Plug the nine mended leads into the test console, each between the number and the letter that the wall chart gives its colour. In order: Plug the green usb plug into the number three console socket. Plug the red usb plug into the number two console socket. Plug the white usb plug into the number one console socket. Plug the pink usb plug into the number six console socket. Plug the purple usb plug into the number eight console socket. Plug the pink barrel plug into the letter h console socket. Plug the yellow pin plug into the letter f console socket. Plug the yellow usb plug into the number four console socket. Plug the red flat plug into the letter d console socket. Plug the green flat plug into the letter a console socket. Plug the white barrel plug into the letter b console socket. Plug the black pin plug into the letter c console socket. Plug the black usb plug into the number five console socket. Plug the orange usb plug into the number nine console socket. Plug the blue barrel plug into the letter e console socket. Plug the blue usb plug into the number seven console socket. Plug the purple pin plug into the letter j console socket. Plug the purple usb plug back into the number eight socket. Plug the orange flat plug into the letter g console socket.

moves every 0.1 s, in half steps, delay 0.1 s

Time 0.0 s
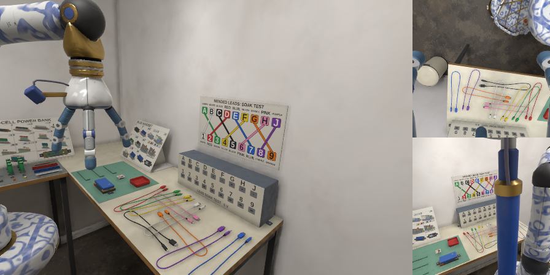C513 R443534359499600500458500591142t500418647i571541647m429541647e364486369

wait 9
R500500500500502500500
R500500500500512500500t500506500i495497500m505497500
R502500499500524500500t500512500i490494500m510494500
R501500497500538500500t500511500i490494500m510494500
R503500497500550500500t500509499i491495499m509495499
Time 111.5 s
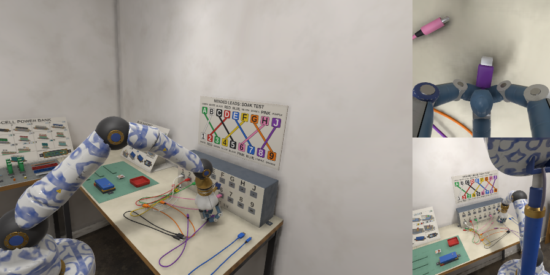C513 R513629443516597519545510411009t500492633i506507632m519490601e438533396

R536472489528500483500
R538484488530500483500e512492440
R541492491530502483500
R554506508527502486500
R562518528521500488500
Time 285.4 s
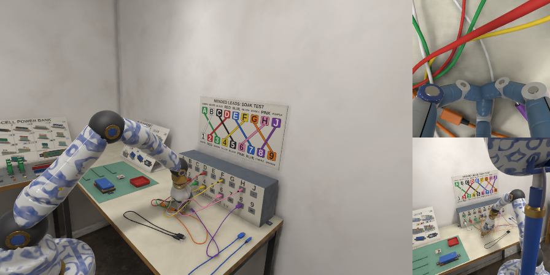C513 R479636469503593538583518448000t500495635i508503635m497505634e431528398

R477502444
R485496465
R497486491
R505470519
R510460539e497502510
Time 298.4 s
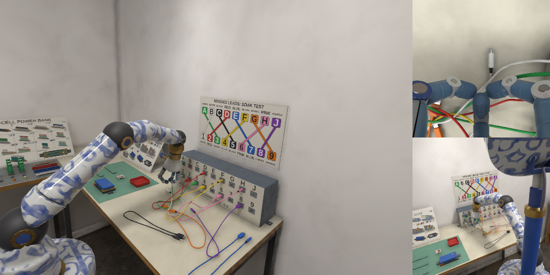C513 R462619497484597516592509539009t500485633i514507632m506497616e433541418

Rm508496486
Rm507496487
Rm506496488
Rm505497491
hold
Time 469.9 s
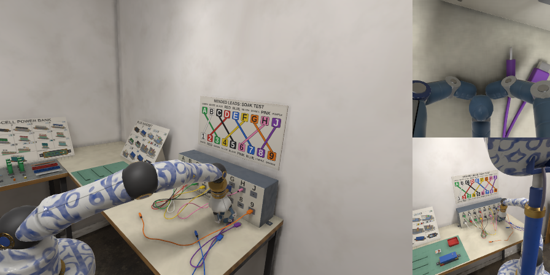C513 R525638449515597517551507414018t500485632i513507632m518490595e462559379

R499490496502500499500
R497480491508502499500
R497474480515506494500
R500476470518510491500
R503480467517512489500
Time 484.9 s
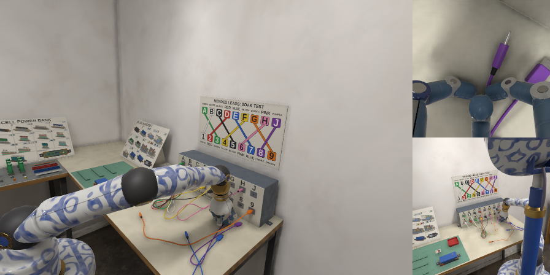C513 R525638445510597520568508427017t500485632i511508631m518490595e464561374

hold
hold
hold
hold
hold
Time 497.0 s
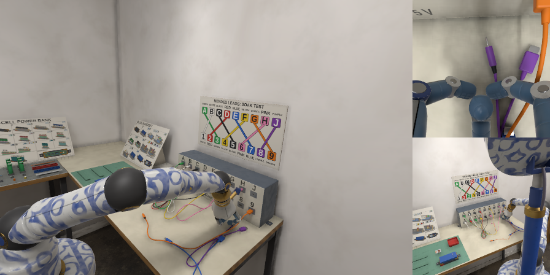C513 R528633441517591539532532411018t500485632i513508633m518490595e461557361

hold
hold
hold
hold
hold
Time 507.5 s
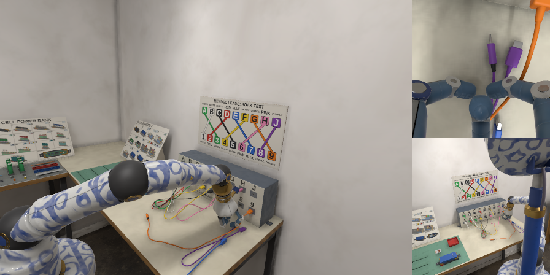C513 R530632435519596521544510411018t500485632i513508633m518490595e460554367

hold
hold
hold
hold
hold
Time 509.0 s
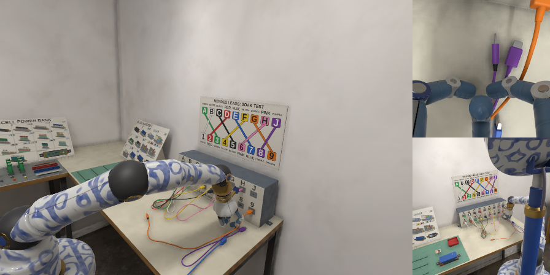C513 R530632435519596521544510411018t500485632i513508633m518490595e460554367

hold
hold
hold
hold
hold
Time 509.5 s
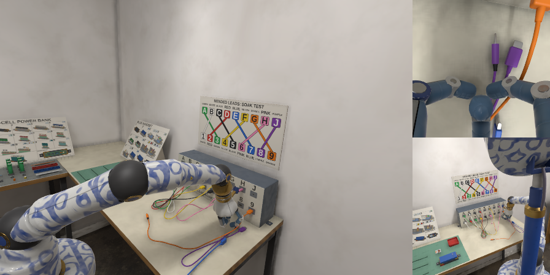C513 R530632435519596521544510411018t500485632i513508633m518490595e460554367

hold
hold
hold
hold
hold
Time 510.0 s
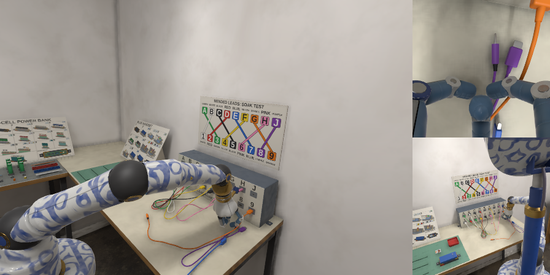C513 R530632435519596521544510411018t500485632i513508633m518490595e460554367

R495488493
R490474485500502500500
R484468470499504503500
R477472455499504503500
R474486441499504503500
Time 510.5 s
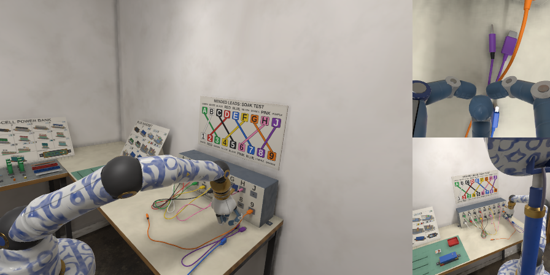C513 R526627429519596520542510410018t500485632i513508633m518490595e456549362

R469498433499504503500
R469506428497504503500
R470506430497504503500
R476504443499504503500
R481504456499502503500
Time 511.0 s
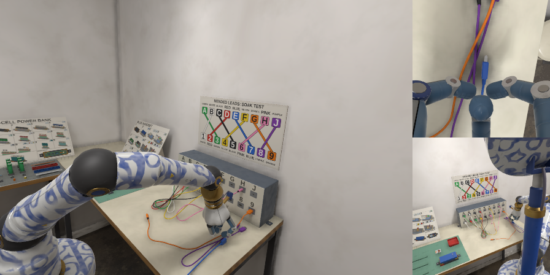C513 R519627411518597518539510408018t500485632i513508633m518490595e448542350

R486504469499502503500
R490502480499502503500
hold
hold
hold
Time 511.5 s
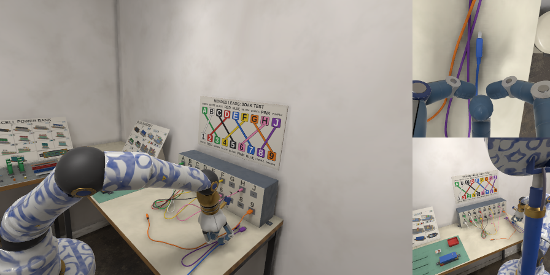C513 R516628407517597517537510408018t500485632i513508633m518490595e446541347

R505504509498502501500
R511512519497504503500
R514522525497506503500
R513530523497506503500
R507528514
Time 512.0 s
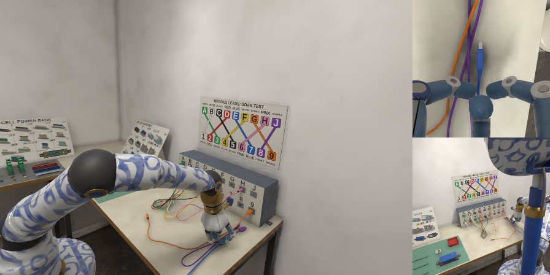C513 R519632411515598515534509406018t500485632i513508633m518490595e450544352

R505522507
R503516501
R503512503
R505506507
R505502507
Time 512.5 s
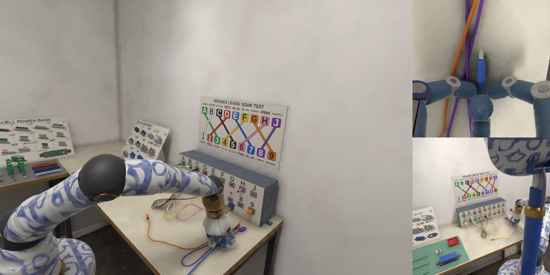C513 R520636412515598514533508406018t500485632i513508633m518490595e453547354

R504500505
hold
hold
hold
Rt500506500i496497500m479512537
hold
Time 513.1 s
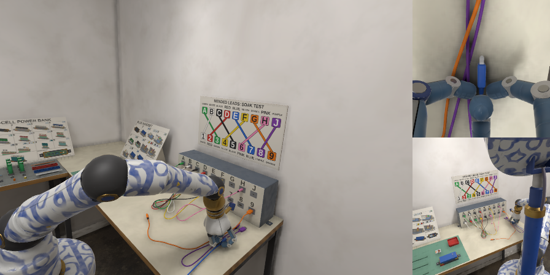C513 R521636413515598514533508406016t500486632i512507633m516491603e453547354

Ri496497500
Rt500505500i495497500
Rt500507499i494496499m495502508
Rt500508498i494495498
R503500501t500509497i493494497
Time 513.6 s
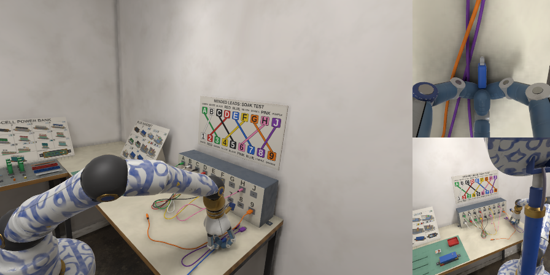C513 R521636413515598514533508406002t500489636i510508636m504499627e453547354

Rt500510496i492493496m496501505
Rt500510496i491493496
Rt500508494i492493493m498499502
Rt500512490i486489488m503496498
Rt500516486i482486482m507494493
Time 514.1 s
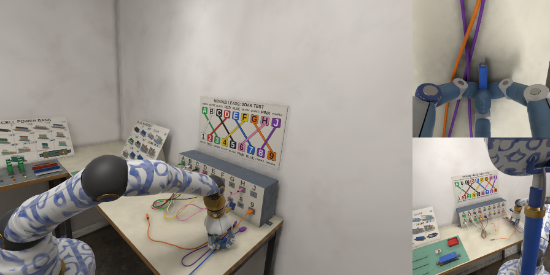C513 R521636413515598514533508406001t500491637i509508637m505500628e453547354

Rt500515488i483487484m506494495
Rt500513490i485488486m505495496
Ri488488489m505495493
Ri491488491
Rm502498495
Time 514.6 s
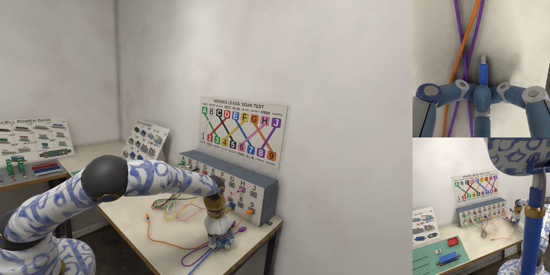C513 R521636413515598514533508406003t500494635i504508634m512494620e453547354

Ri492488491
Rm500499499
Ri493488492
hold
hold
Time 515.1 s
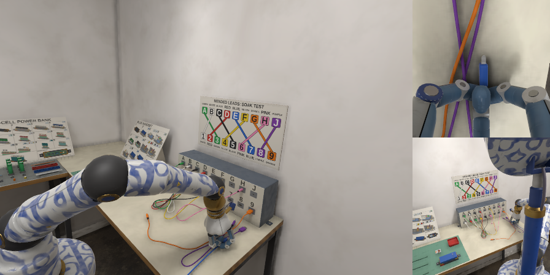C513 R521636413515598514533508406003t500494635i504508634m512493618e453547354

hold
R500498500
R500494500
R502488499
R503476497
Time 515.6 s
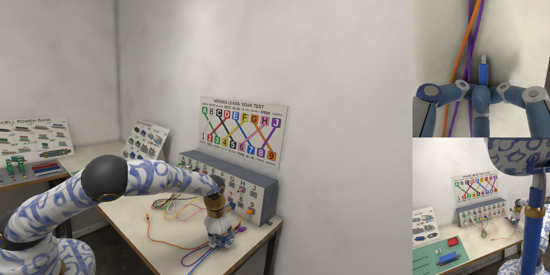C513 R521635413515598514533508406003t500494635i504508634m512493618e453547354

R503468497
R501476497
hold
hold
hold
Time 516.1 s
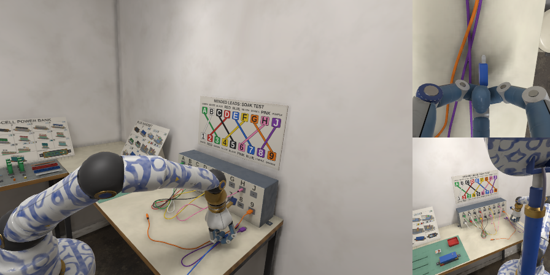C513 R521631413515598514533508406003t500494635i504508634m512493618e452545354

hold
hold
hold
hold
hold
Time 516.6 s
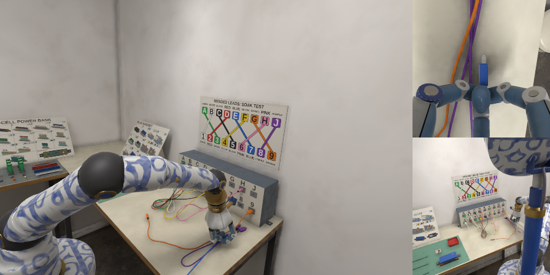C513 R521631413515598514533508406003t500494635i504508634m512493618e452545354

hold
hold
hold
hold
hold
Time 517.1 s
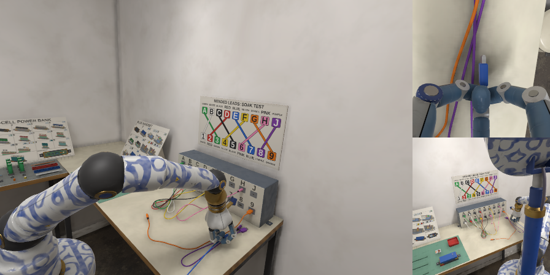C513 R521631413515598514533508406003t500494635i504508634m512493618e452545354

hold
hold
hold
hold
hold
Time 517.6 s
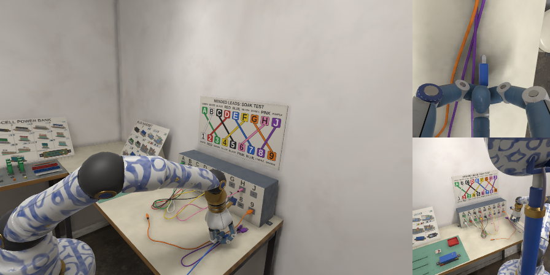C513 R521631413515598514533508406003t500494635i504508634m512493618e452545354

hold
hold
hold
hold
hold
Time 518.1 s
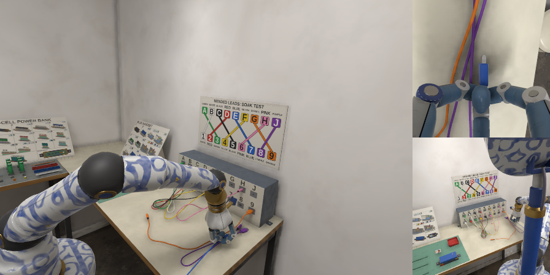C513 R521631413515598514533508406003t500494635i504508634m512493618e452545354

hold
hold
hold
hold
hold
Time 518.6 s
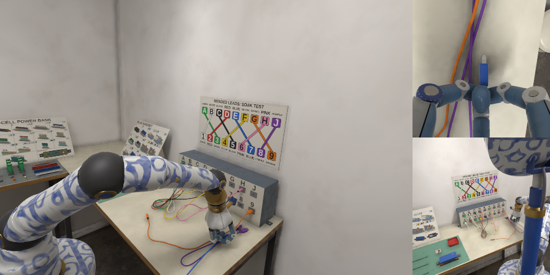C513 R521631413515598514533508406003t500494635i504508634m512493618e452545354

hold
hold
hold
hold
hold
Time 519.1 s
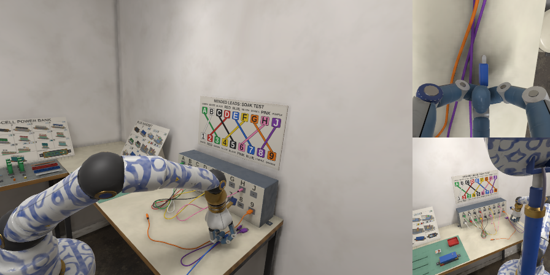C513 R521631413515598514533508406003t500494635i504508634m512493618e452545354

hold
hold
hold
hold
hold
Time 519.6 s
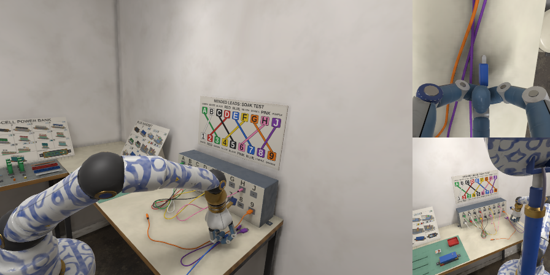C513 R521631413515598514533508406003t500494635i503508634m512493618e452545354

hold
hold
hold
hold
hold
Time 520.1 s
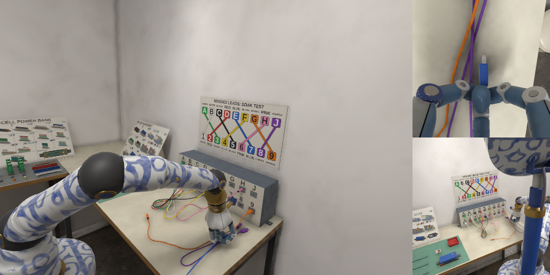C513 R521631413515598514533508406003t500495635i503508634m512493618e452545354

hold
hold
hold
hold
hold
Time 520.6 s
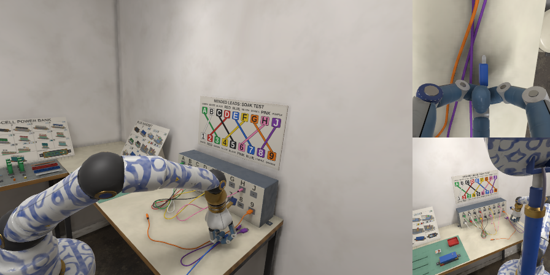C513 R521631413515598514533508406003t500495635i503508634m512493618e452545354

hold
hold
hold
hold
hold
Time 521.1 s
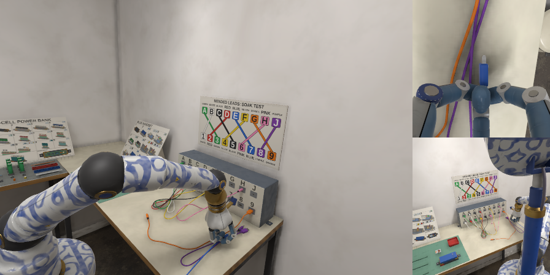C513 R521631413515598514533508406003t500495635i503508634m512493618e452545354

hold
hold
hold
hold
hold
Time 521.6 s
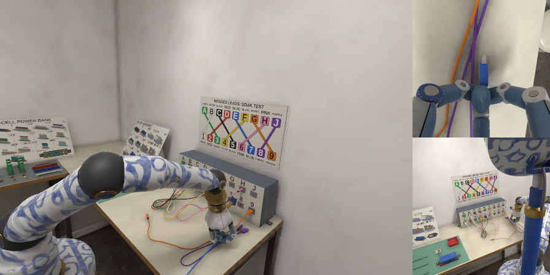C513 R521631413515598514533508406003t500495635i503508634m512493618e452545354

hold
hold
hold
hold
hold
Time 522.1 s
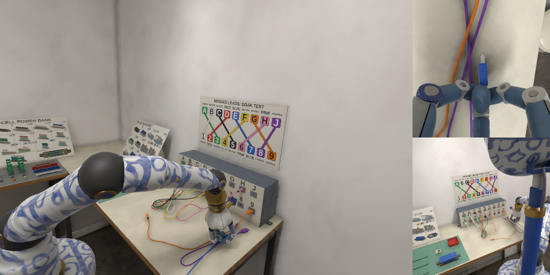C513 R521631413515598514533508406003t500495635i503508634m512493618e452545354

R499486498505500496500
R496468495509502490500
R491448488514502486500
R487434488520502484500
R485422482522502483500
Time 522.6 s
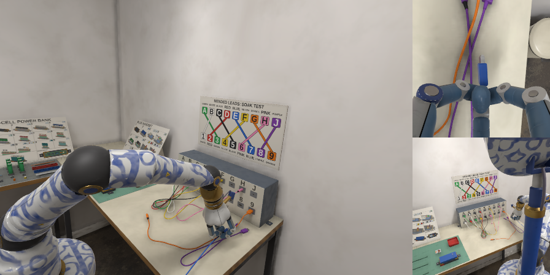C513 R520621411525594524533515407003t500495634i503508634m512493618e444539347

R482414479522502483500
R482412479520502484500e433470452
R482414479518504485500e435476456
R481414477518504485500e435480458
R479412478519504487500e436484460
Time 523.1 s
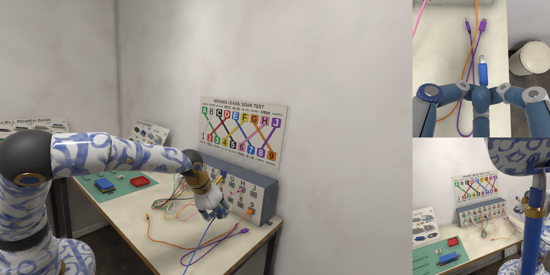C513 R516598406540583538533525409003t500495634i503508634m512493618e425530336

R481412477519504487500e439490463
R481414477519504487500e442494464
R481414477516504486500e444498463
R482416479516504486500
R485430482515502488500
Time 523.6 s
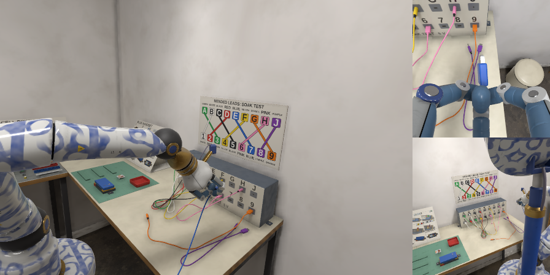C513 R511574400552571548534534412003t500495634i503508634m512493618e409528327

R488446485512502491500
R494462489508502493500
R496476495
R499488498
R500496500502500499500
